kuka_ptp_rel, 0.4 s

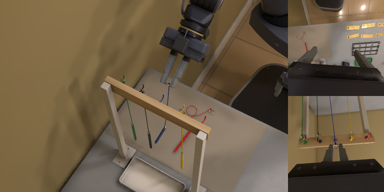R joints -8 43 31 40 -53 55 15, 749 -115 494, 82 14 -56, -17 99 0, 17. L joints -21 28 -3 73 -18 85 21, 504 140 326, 0 0 -100, 0 100 0, 110. Torso joints 578. Camera 1180 263 1422, -33 -37 -87, -66 75 -6

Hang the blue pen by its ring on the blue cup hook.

R: PTP_REL {A1 0.00, A2 0.92, A3 0.11, A4 -1.66, A5 0.25, A6 0.27, A7 -1.08}
R: GRIP(12.8)
